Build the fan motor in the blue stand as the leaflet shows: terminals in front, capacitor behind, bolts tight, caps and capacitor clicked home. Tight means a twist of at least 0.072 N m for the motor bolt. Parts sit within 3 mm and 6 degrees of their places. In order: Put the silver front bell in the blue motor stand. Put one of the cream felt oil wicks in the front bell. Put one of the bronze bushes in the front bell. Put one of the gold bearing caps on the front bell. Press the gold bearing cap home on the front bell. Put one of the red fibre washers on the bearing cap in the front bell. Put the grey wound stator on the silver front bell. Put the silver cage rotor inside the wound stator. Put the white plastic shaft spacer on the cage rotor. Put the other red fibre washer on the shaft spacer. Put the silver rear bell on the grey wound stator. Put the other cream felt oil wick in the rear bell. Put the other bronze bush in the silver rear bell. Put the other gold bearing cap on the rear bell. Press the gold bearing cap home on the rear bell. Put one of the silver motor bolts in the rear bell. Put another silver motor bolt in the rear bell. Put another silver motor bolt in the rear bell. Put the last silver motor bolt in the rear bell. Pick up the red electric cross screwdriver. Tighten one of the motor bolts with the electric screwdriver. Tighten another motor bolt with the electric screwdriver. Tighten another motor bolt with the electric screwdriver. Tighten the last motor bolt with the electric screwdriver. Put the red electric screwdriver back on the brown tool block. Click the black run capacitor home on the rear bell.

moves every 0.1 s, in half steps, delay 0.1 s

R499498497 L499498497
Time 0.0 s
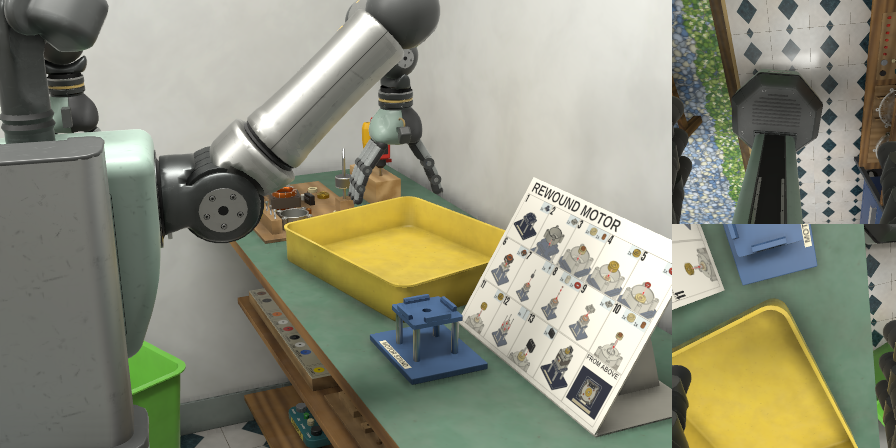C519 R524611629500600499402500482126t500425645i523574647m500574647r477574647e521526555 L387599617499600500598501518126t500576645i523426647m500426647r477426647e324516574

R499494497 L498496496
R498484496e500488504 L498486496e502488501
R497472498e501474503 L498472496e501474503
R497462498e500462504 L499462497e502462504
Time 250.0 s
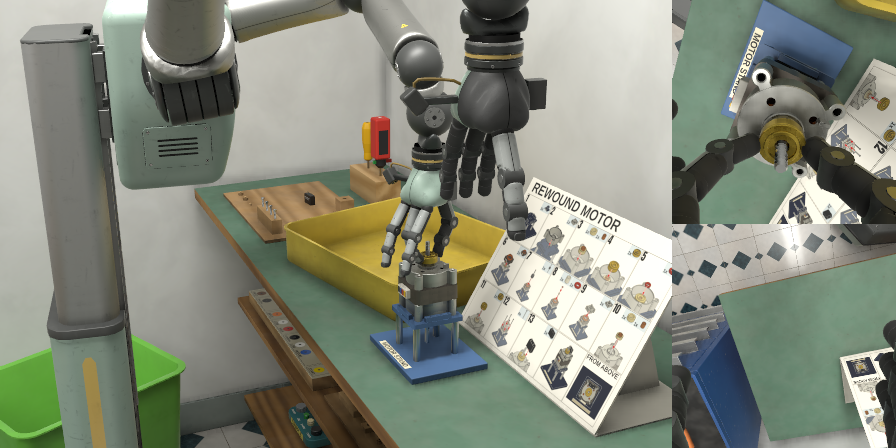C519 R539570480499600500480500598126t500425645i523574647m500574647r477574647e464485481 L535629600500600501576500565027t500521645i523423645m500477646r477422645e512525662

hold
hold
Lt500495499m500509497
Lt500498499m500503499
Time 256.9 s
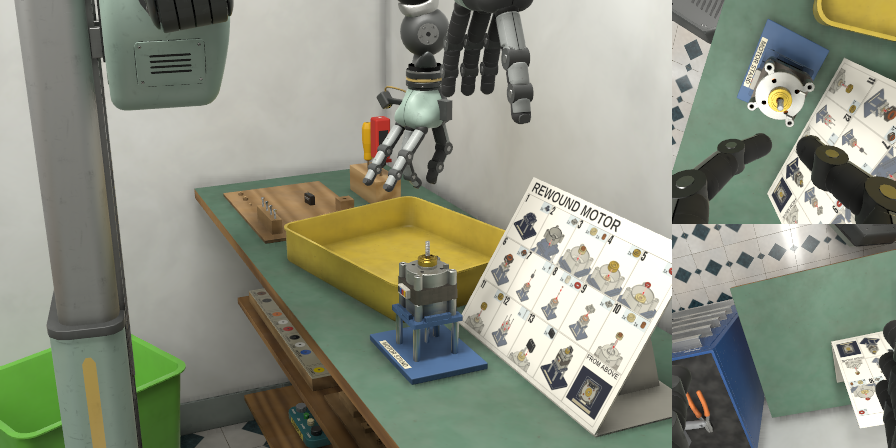C519 R539541479499600500480500598126t500425645i523574647m500574647r477574647e464455480 L532598606500600502576499565016t500518645i523398629m500484647r477397629e511492668

L457530593497504501500
L451534603499504502500e482508587
L447538610499504502500e474508591
L448536608499504502500
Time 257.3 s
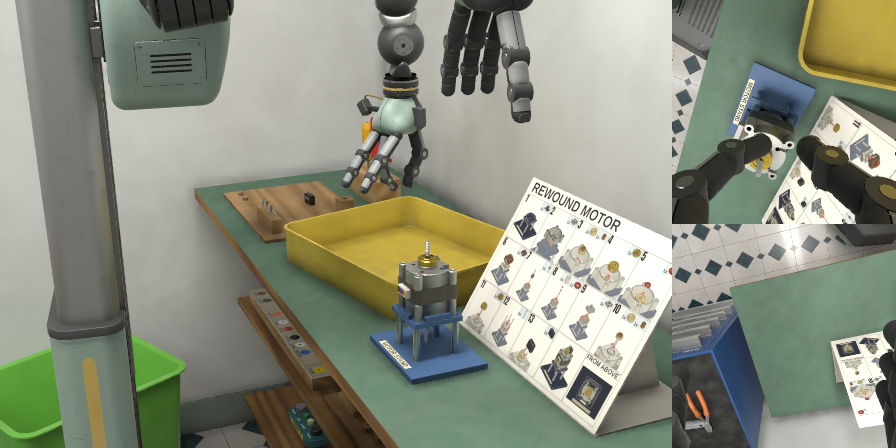C519 R539540480499600500480500598126t500425645i523574647m500574647r477574647e464455480 L523605625499600500578501563016t500518645i523398629m500484647r477397629e508494683

L446536607499504502500
L447538610499506502500
L447538613499506502500
L447538613498506503500e427548604
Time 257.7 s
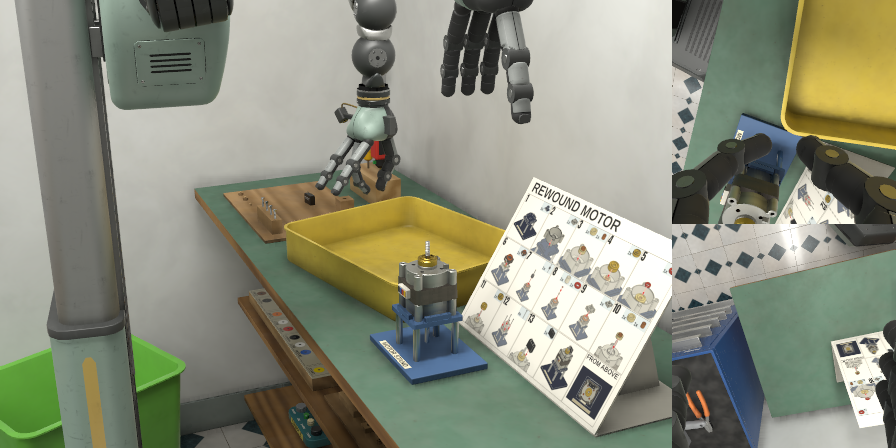C519 R539540480499600500480500598126t500425645i523574647m500574647r477574647e464455480 L511614651498600499581503559016t500518645i523398629m500484647r477397629e496499710

L446538612498506503500e411564608
L447538610499506502500e399564601
L447536610499506502500e394550586
Re504496500 L446538612499506502500e384544575
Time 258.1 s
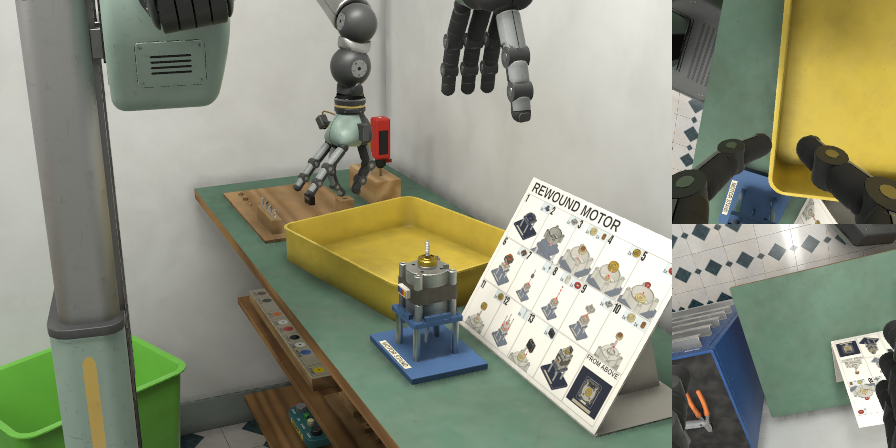C519 R539540480499600500480500598126t500425645i523574647m500574647r477574647e464455480 L500622675495600497583506555016t500518645i523398629m500484647r477397629e474512732

L448536608499506502500e383534561
L447536610499506502500
L447536610499506502500
L447536610499506502500
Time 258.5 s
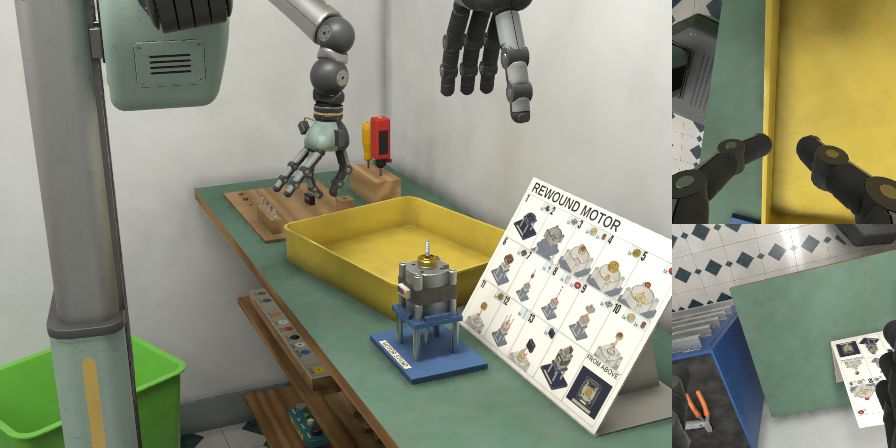C519 R539540480499600500480500598126t500425645i523574647m500574647r477574647e464455481 L488631698494600496585508551016t500518645i523398629m500484647r477397629e449518743

L448536608499506502500
L446536607499506502500e416514509
L445536609499506502500e428512504
L447536610499506502500
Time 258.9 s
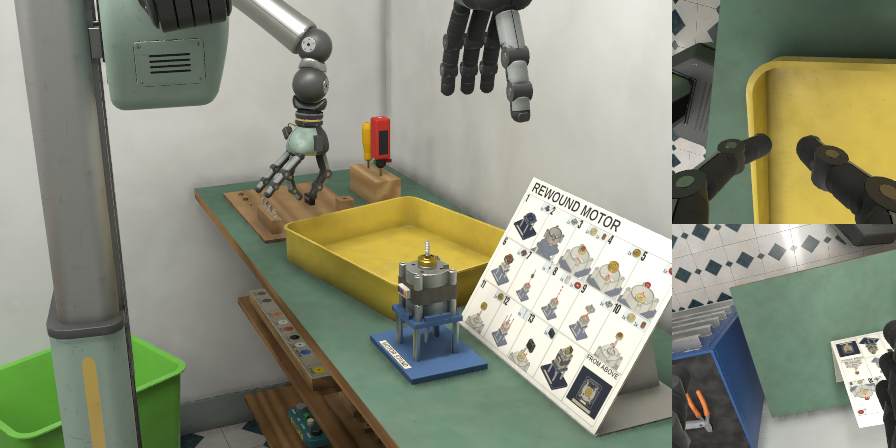C519 R539540480499600500480500598126t500425645i523574647m500574647r477574647e464455481 L478638719492600495587510548016t500518645i523398629m500484647r477397629e434519746

L449534607499506502500
L448534604501506503500
L450532601
L455530592500502500500
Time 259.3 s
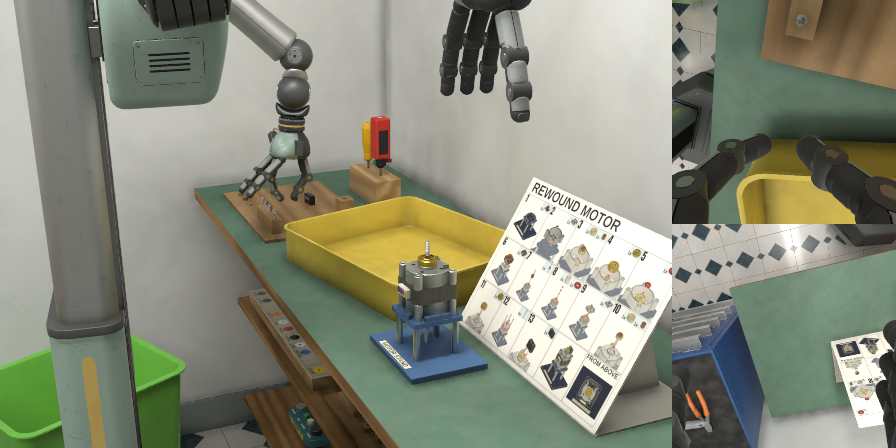C519 R539540480499600500480500598126t500425645i523574647m500574647r477574647e464455481 L467646742489599494589512544016t500518645i523397629m500484647r477397629e424520746

L462524577500502500500
L471518557
L483510532
L491502511
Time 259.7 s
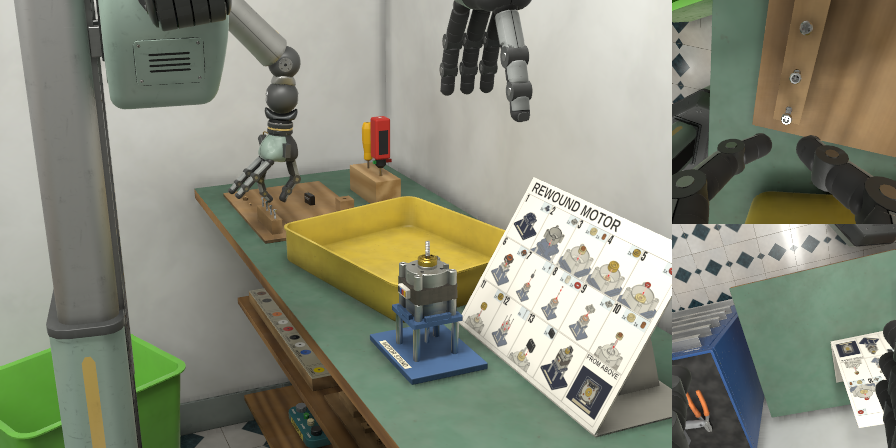C519 R539540480499600500480500598126t500425645i523574647m500574647r477574647e464455481 L460651758489599494589512543016t500518645i523397629m500484647r477397629e423522746

hold
hold
hold
hold
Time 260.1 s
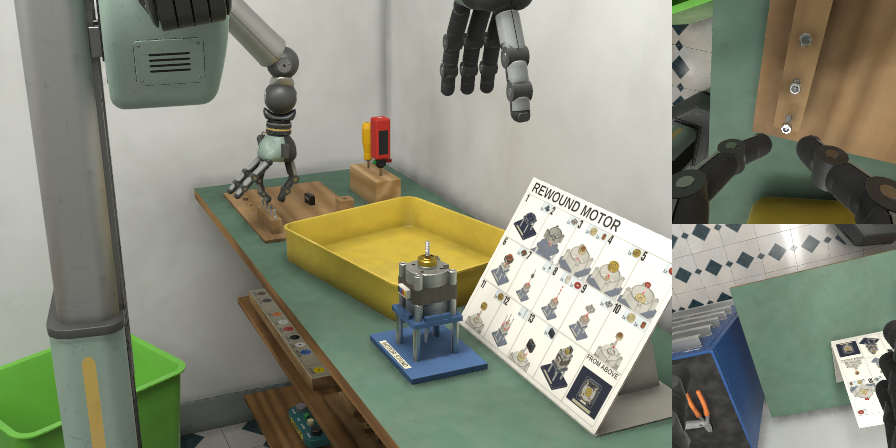C519 R539540480499600500480500598126t500425645i523574647m500574647r477574647e464455481 L460651758489599494589512543016t500518645i523397629m500484647r477397629e423522746

L499498497
L500500496
hold
L499498497500502500500
hold
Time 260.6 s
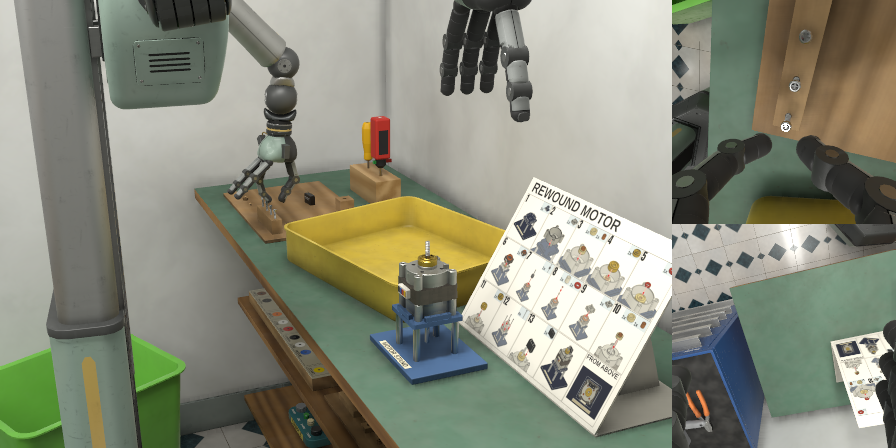C519 R539540480499600500480500598126t500425645i523574647m500574647r477574647e464455481 L460651758489599494589512543016t500518645i523397629m500484647r477397629e423522746

hold
L498512499
L498526499
L497534498
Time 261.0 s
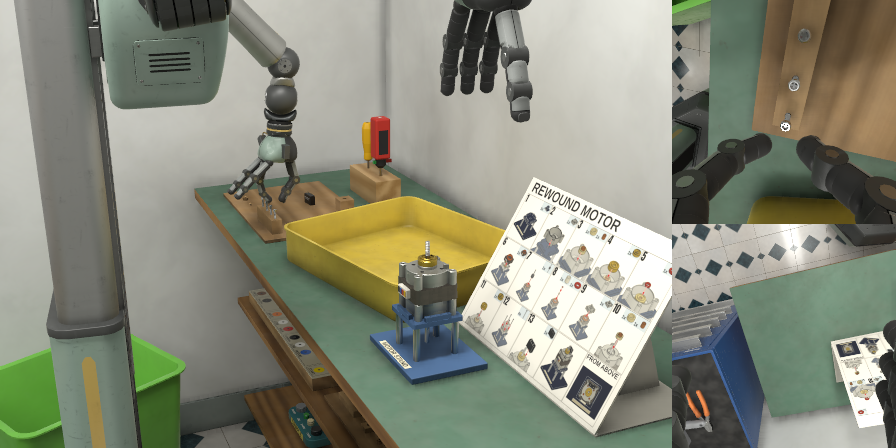C519 R539540480499600500480500598126t500425645i523574647m500574647r477574647e464455481 L460652758489599494590512543016t500518645i523397629m500484647r477397629e424522746

L498534499
L497526498
L497518498
hold
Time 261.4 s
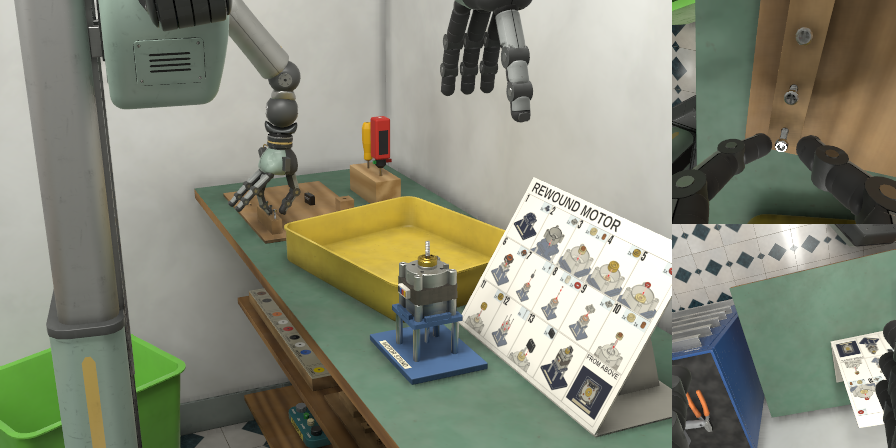C519 R539540480499600500480500598126t500425645i523574647m500574647r477574647e464455481 L460660758489599494590512543016t500518645i523397629m500484647r477397629e430526745

L498502499
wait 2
L497498501
L496498500
L496498500
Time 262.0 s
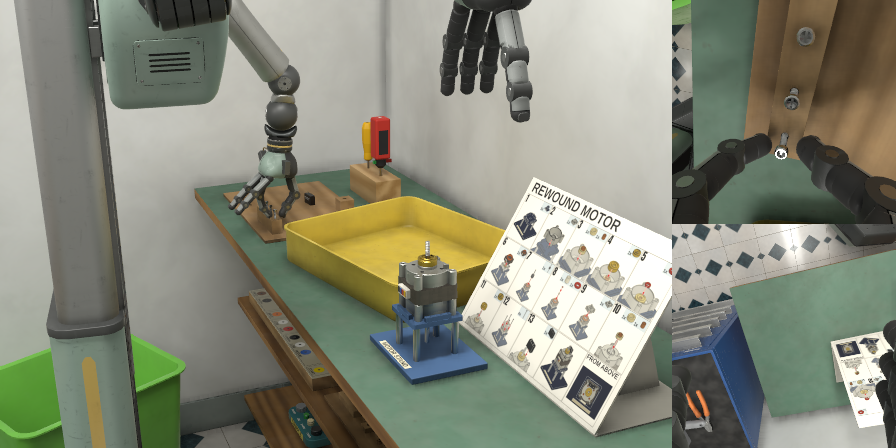C519 R539540480499600500480500598126t500425645i523574647m500574647r477574647e464455481 L460661758489599494590512543016t500518645i523397629m500484647r477397629e430526745

hold
hold
Lt500496500m500504500
Lt500494500m500505500
Lm500505500
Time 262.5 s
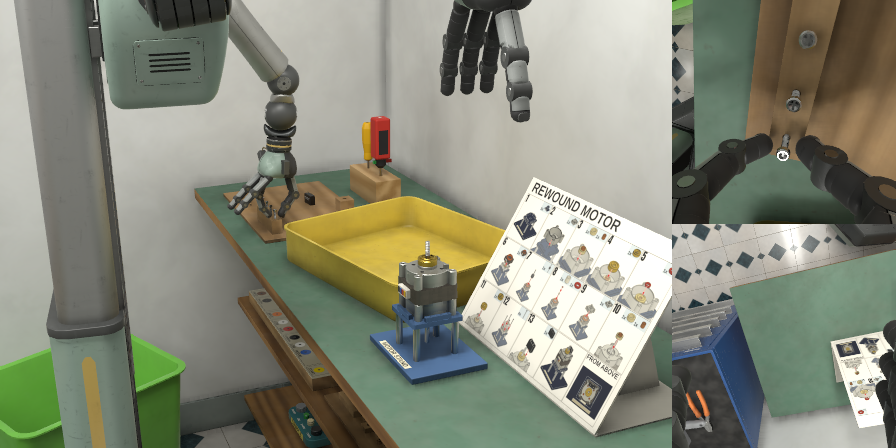C519 R539540480499600500480500598126t500425645i523574647m500574647r477574647e464455481 L460661758489599494590512543011t500516645i523397629m500486647r477397629e430526745

Lt500494500m500505500
Lt500494500m500505500
Lt500499500m500505500
Lm500505500
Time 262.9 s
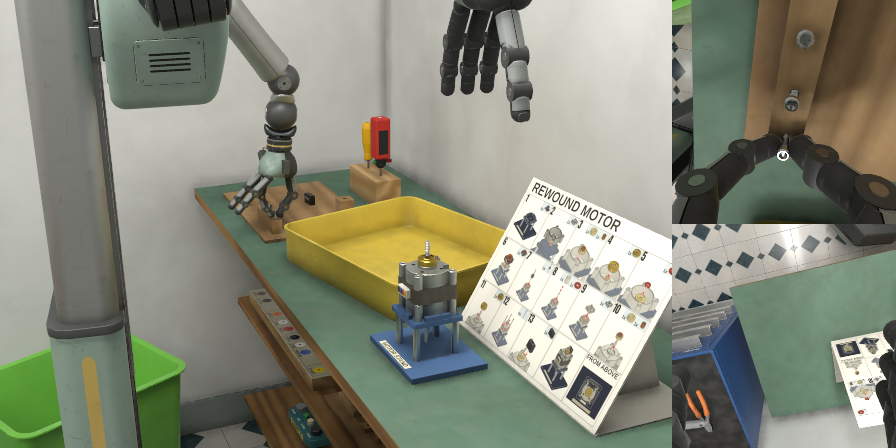C519 R539540480499600500480500598126t500425645i523574647m500574647r477574647e464455481 L460661758489599495590512543002t500512646i523397629m500491647r477397629e430526745

Lt500495498i500501501m500504498r500501501
Lt500492497i500506505m500507496r500506505
hold
Li500506505r500506505
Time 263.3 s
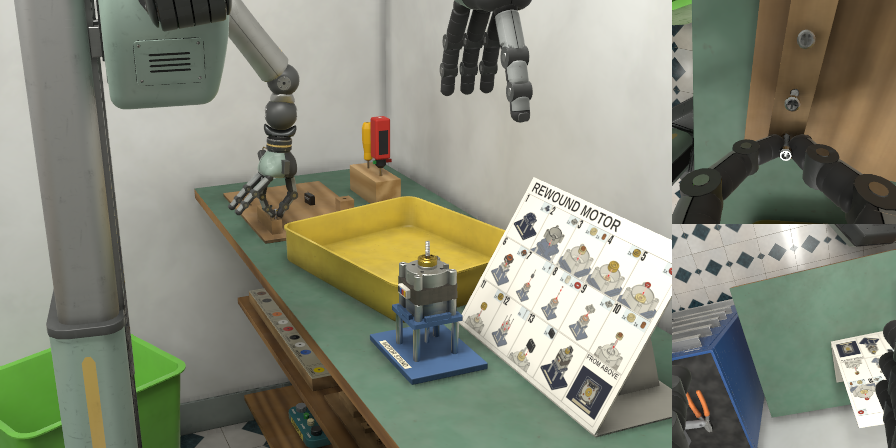C519 R539540480499600500480500598126t500425645i523574647m500574647r477574647e464455481 L460661758489599494590512543000t500511645i523401633m500493646r477401633e429526745

Li500506505m500507497r500506505
Li500506505m500508497r500506505
Li500507505r500507505
Li500503502r500503502
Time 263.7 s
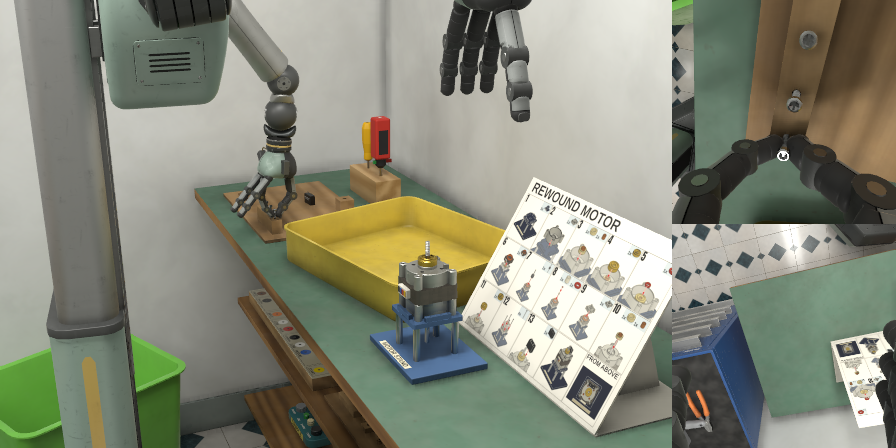C519 R539540480499600500480500598126t500425645i523574647m500574647r477574647e464455481 L460661758489599494590512543000t500510645i523408638m500493646r477408638e430526745

L498488499
L498468499i500502501r500502501
L498450499
L498442499
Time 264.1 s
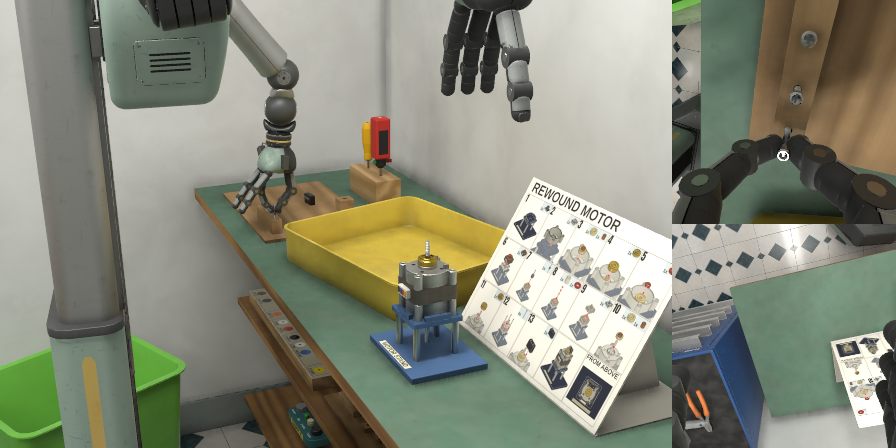C519 R539540480499600500480500598126t500425645i523574647m500574647r477574647e464455481 L459655758489599494590512542000t500510645i523411640m500493646r477411640e425523746

L504440489i500503502m500509496r500503502
L514448469
L527454446500502500500
L541456427
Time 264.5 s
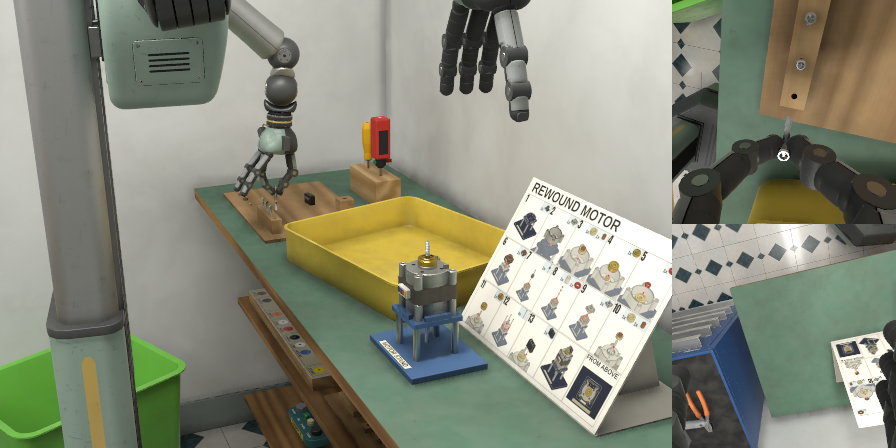C519 R538540480499600500480500598126t500425645i523574647m500574647r477574647e464455481 L463644752490599495590512542000t500510645i523414641m500493646r477414641e419519746

L548454410500504500500
L551458402
L553462399499504502500
L556462394499506502500
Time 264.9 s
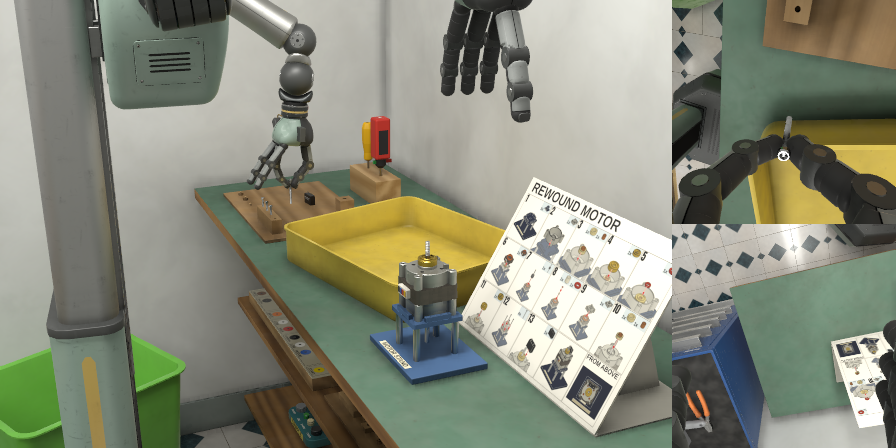C519 R539540480499600500480500598126t500425645i523574647m500574647r477574647e464455481 L474634731489599495591512539000t500510645i523414642m500493646r477414642e424519746

L555464395500506500500e570502499
L556466394500506500500e584498496
L556468394500506500500
L553470394499506502500
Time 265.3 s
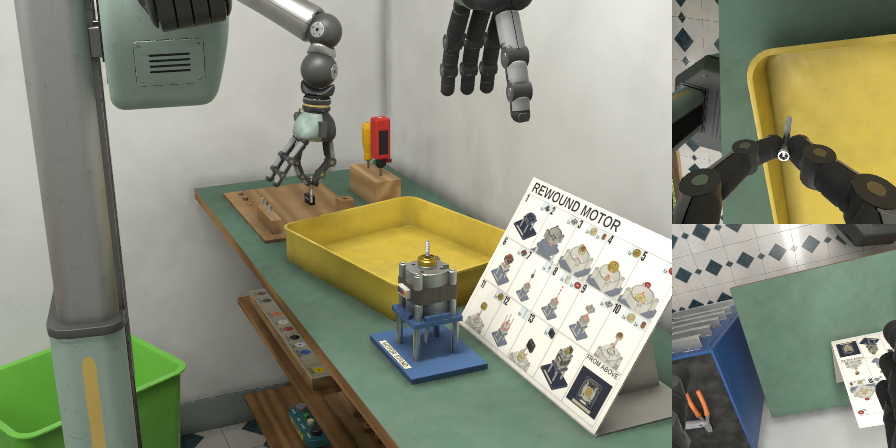C519 R539540480499600500480500598126t500425645i523574647m500574647r477574647e464455481 L486627708489599497593511535000t500510645i523414642m500493646r477414642e441519745

L553472394499506502500
L556476394500506500500
L556480394500508500500e611502457
L554482393498508499500e616482445
